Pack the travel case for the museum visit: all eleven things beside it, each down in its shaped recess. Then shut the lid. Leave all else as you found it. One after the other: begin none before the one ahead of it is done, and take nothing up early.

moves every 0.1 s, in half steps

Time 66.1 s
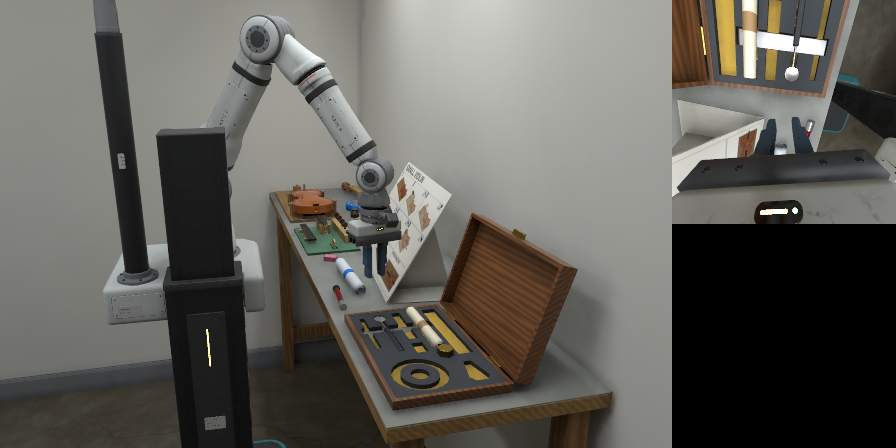C516 R517622558501600499410500456022e460493578

R482500609502476500500
R482500609502476500500
R482500609502476500500
R482500609502476502500
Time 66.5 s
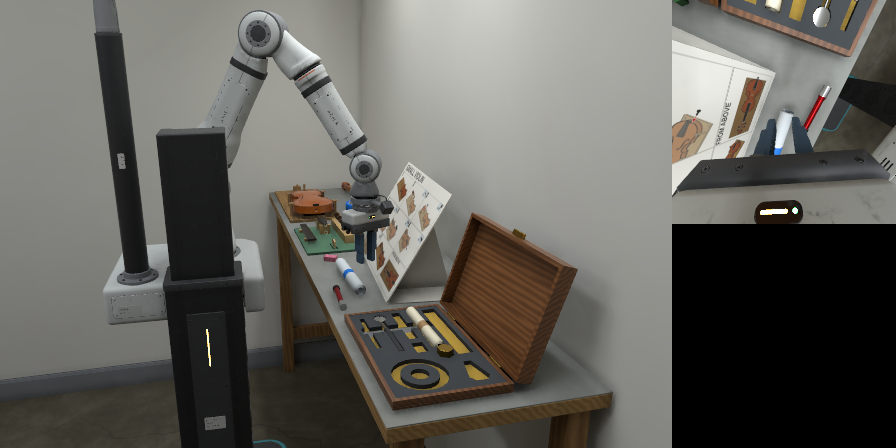C516 R514622579501600500418500442022e457490589

R482500609500476500500
R484500609500476500500
R484500609502474500500
R486500609502474500500
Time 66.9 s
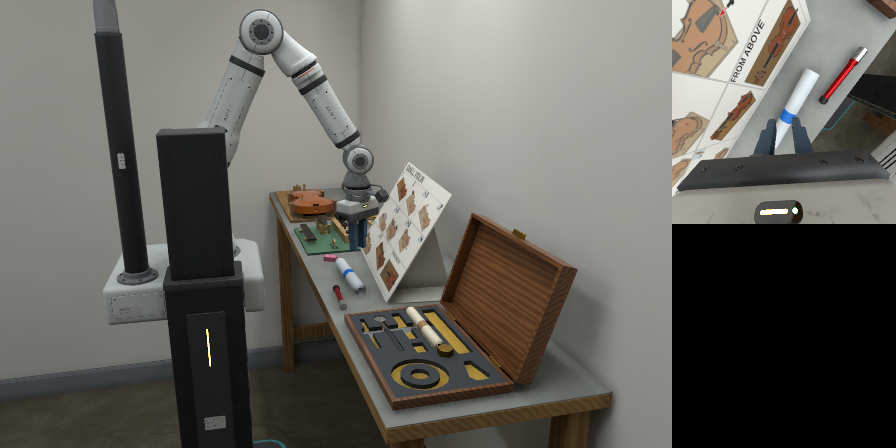C516 R510622606500600499432499426022e455489599

R490500610502476500500
R494500611502476500500
R498500610502476500500
R502500611502476500500
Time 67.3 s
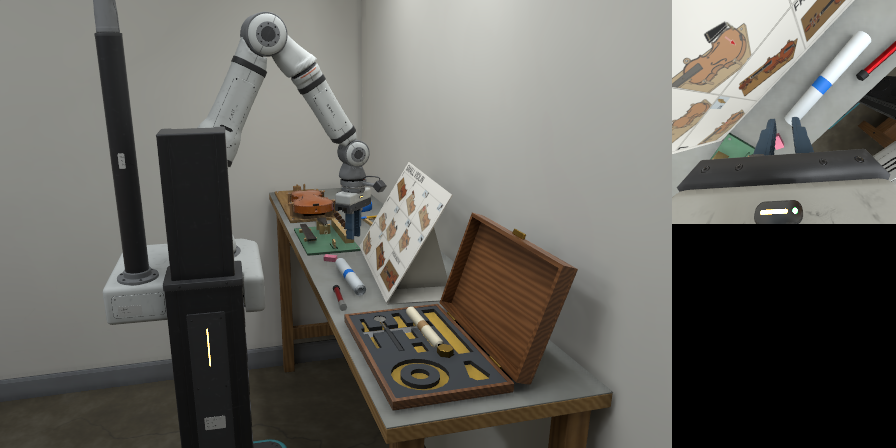C516 R508622629500600499447500415022e455490610

R506500611502476500500
R512502611502476500500
R516502610502476500500
R518500610502476500500
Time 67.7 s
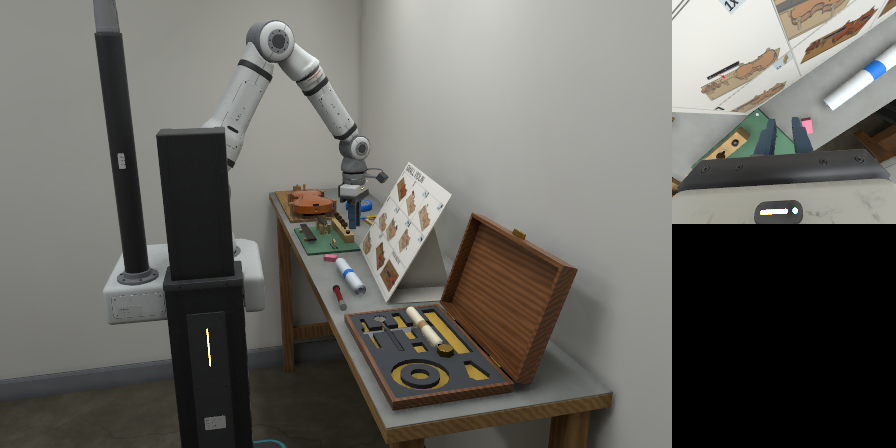C516 R511622653500600500463500407022e458494621

R520500610502476500500
R520502610502476500500
R521502608500476500500
R521500608500476500500
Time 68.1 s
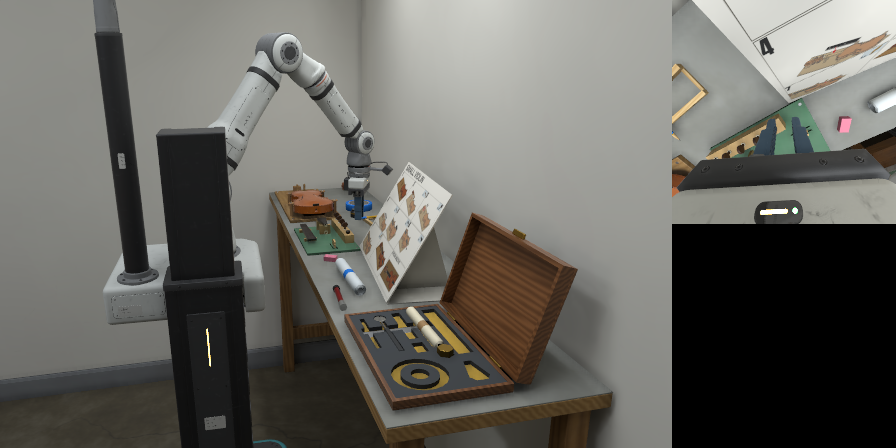C516 R515622677500600499481499402022e462501634

R521500608502476500500
R521500608502476500500
R521500608502476500500
R521502608502476498500
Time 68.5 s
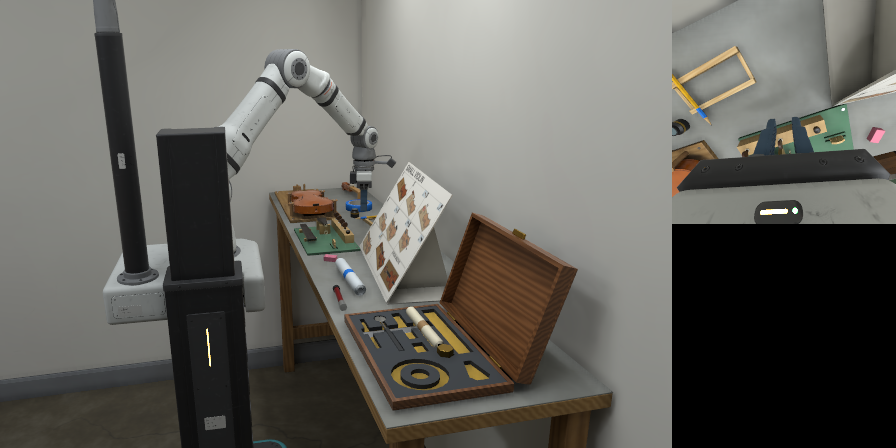C516 R520621701500600499499499400022e466512646

R521502608502476498500
R519500608500474500500
R519500608500476500500
R521502606502476500500
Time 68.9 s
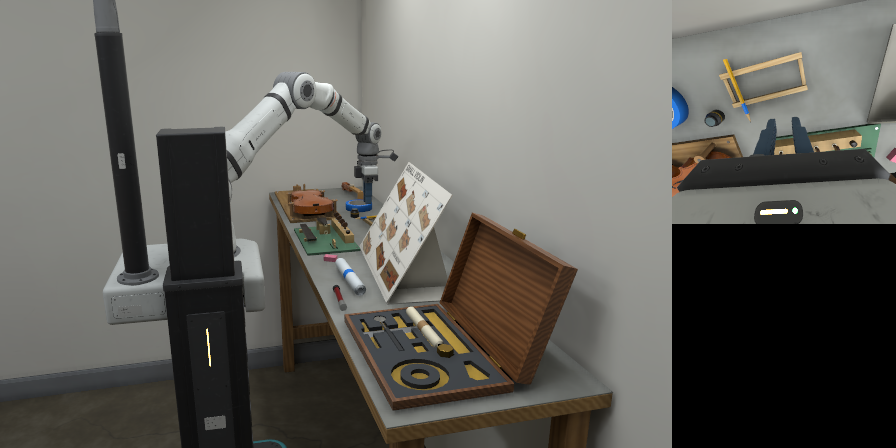C516 R524621724500600499517499402022e469527659

R520506602502478500500
R520510594502480498500
R511522564502486498500
R505534527
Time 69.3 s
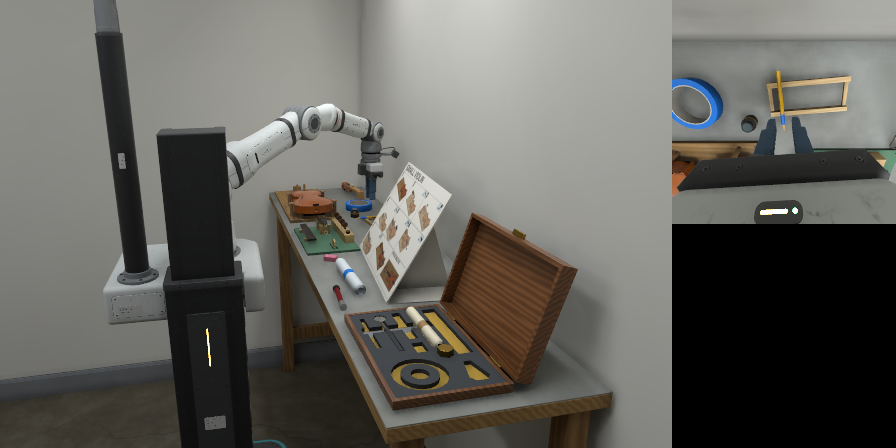C516 R528624743500600499531499405022e472550670

R503526505
R502510500
hold
hold
hold
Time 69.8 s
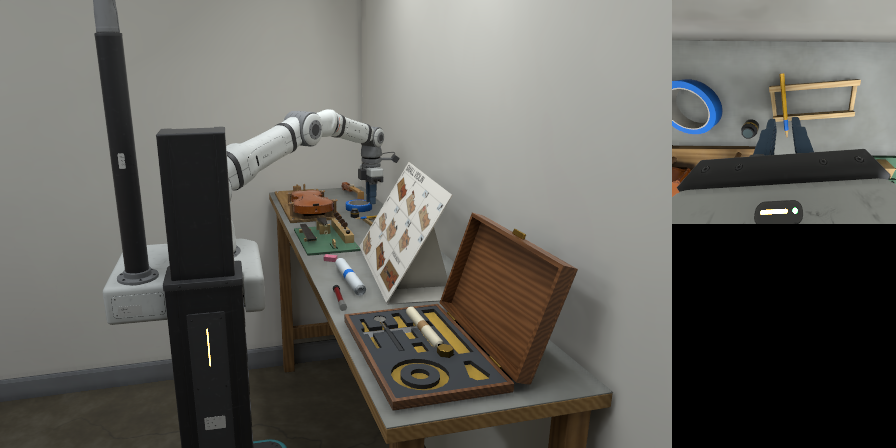C516 R528628744500600500531500405022e473553671

hold
R503520496
R505542495
R503554496
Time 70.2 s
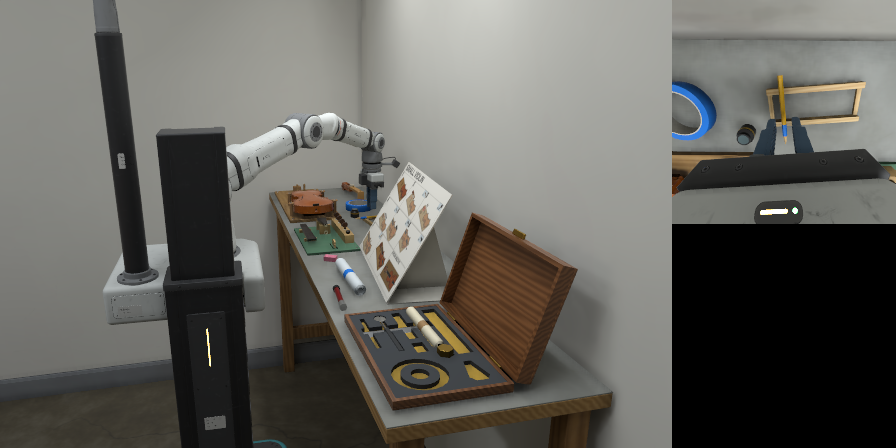C516 R529633743500600500531500405022e473555671

R500552498500502500500
R500538500
R500526500
R500514500
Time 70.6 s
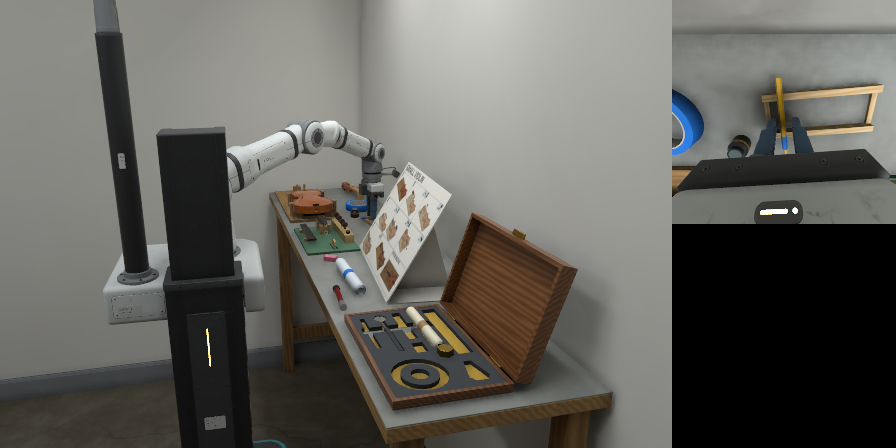C516 R529641743500600500531500405022e474559672

R500504500
hold
R500498500500500500478
hold
hold
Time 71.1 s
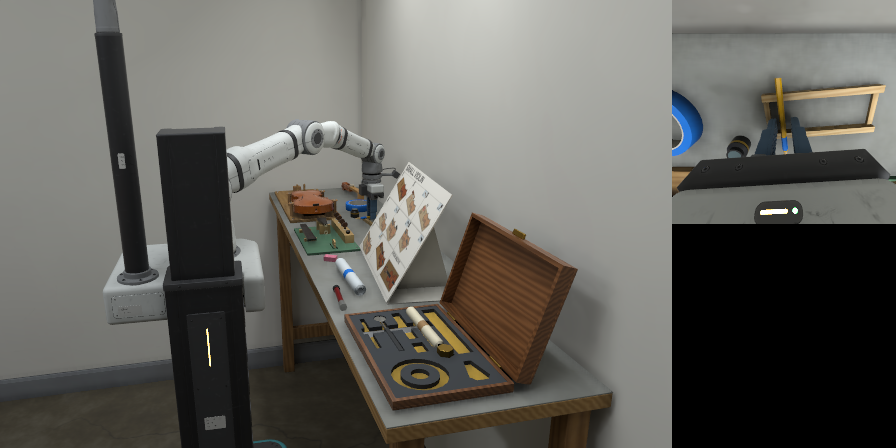C516 R529641743500600500531500405020e474559672

hold
hold
hold
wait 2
R500472500
